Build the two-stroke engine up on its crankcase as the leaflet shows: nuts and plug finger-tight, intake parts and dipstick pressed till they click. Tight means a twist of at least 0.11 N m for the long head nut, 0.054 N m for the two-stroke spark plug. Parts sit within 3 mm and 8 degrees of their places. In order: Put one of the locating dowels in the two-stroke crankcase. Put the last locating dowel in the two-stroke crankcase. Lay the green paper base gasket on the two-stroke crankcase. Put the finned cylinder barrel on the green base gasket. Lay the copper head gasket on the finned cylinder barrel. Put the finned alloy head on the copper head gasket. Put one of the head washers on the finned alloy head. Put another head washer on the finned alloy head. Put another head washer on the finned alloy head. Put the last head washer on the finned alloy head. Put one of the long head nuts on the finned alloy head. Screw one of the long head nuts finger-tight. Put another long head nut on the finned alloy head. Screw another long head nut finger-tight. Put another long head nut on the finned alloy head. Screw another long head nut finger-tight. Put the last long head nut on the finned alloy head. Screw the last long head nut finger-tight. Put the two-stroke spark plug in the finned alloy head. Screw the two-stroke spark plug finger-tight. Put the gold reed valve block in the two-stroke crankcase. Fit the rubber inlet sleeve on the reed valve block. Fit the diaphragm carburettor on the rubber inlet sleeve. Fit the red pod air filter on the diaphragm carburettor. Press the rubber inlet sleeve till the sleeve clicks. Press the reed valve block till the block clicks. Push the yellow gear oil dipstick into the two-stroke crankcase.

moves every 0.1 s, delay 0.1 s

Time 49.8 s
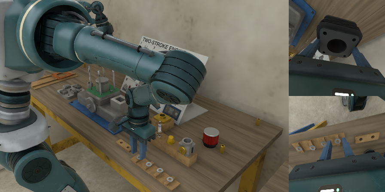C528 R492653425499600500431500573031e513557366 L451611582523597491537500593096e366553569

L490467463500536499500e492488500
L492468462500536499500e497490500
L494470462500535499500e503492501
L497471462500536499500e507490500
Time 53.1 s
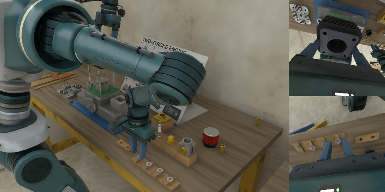C528 R492653425499600500431500573031e513557365 L454588517481597482569500427096e400544563

L490500490
L493501494
L497502498
L500503500
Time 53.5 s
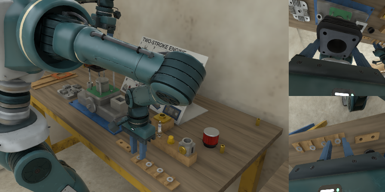C528 R492653425499600500431500573031e513557365 L451590514482597482569500427096e399545563

L501503500
hold
hold
hold
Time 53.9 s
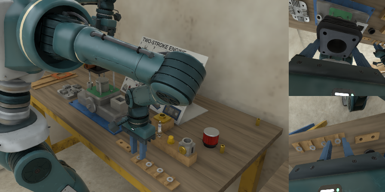C528 R492653425499600500431500573031e513557365 L452592514481597482569500427096e399546563

L500505500
L500515500
L499524500
L499527500
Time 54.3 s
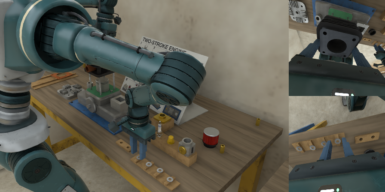C528 R492653425499600500431500573031e513557365 L452599514481597482569500427096e399550563

L500522500
L500515500
L500517500e499507500
L500521500e500509499
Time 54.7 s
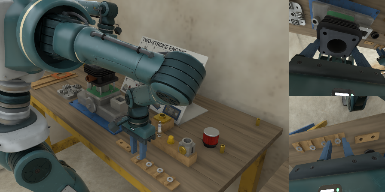C528 R492653425499600500431499573031e513557365 L452610514482597482569500427096e399555563

L500518500e500509499
L500511499e501505499
L500506499e500502500
L500504500e500501500
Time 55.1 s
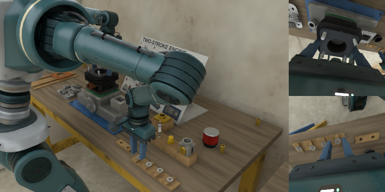C528 R492653425499600500431500573031e513557366 L452616514481597482569500427096e399558563

L500503500e500501500
L500503500
hold
hold
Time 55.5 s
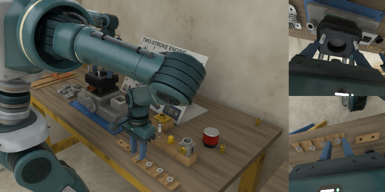C528 R492653425499600500431499573031e513557365 L452618514481597482569500427096e399559563

hold
L499501499500500500514
L499501499500500500510
hold
hold
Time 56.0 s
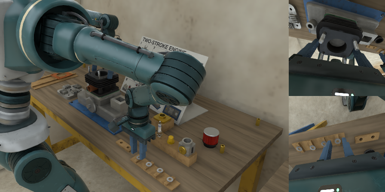C528 R492653425499600500431500573031e513557365 L452618514481597482569500427106e399559563

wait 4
L500500501
hold
hold
hold
L502491502
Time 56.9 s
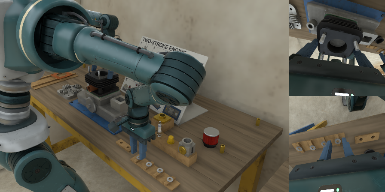C528 R492653425499600500431499573031e513557365 L451618514481597482569500427106e399559563

L501482505500499500500
L493478509500495499500
L481481514501491499500
L467487521502486499500
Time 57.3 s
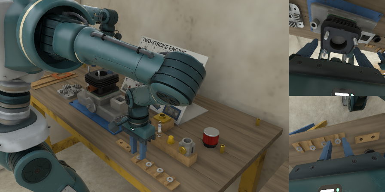C528 R492653425499600500431499573031e513557365 L450611517483597481572499431106e393555565

L457494527502481499500
L453501530502479498500
L452506532503478498500
L454509535503478499500
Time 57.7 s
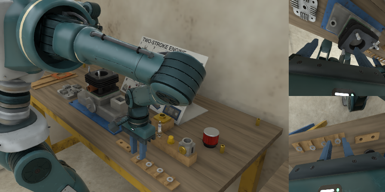C528 R492653425499600500431499573031e513557365 L431609529491598481589499454106e363554568

L456511537503478499500
L458514538503477500500
L459515540504477500500
L461517542504477500500
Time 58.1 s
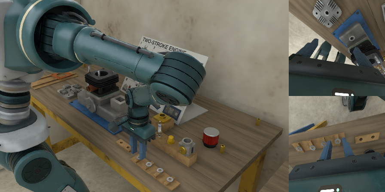C528 R492653425499600500431499573031e513557365 L412615545498599484599499487106e336553561

L463518543504478500500
L466520545504478501500
L468521546504478501500
L470523547503478501500
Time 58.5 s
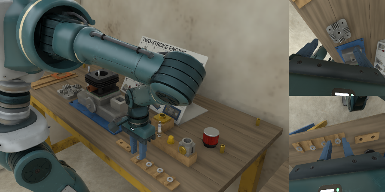C528 R492653425499600500431499573031e513557365 L394624566503600491597500524106e323551553

L472524548503478501500
L474526549504478502500
L477527550504479502500
L481530548503481502500
